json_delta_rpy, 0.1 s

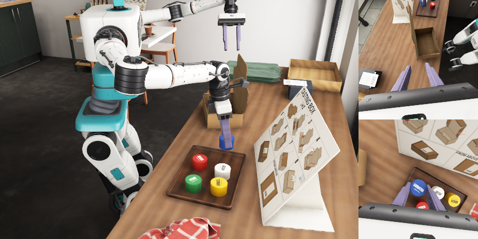R 447 -386 96, 17 -1 -98, -4 -100 0, 51. L 579 192 265, -2 -50 -87, -100 4 0, 50. Base. Camera 224 -1336 685, 5 88 -47, 100 -7 -1

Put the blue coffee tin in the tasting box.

{"right": {"position": {"x": 0.5, "y": 22.5, "z": 5.1}, "grip": 0.33}}
